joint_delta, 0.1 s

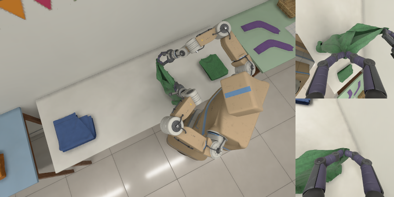R joints 118 26 -110 96 -54 -14 -147, 583 -150 371, 68 18 -71, 50 -82 28, 0, tips 0 -10 144, 0 6 144. L joints 121 10 -90 120 -68 -5 -20, 374 -2 371, 43 -37 -82, 57 -59 57, 0, tips 0 9 144, 0 -6 143. Torso joints 567. Base. Camera 293 492 1512, 18 -28 -94, -87 -49 -2

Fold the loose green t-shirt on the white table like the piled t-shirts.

R499496500495500502499500t500520489i500472483 L499504499501501500497500t500481490i500526484 B500500500
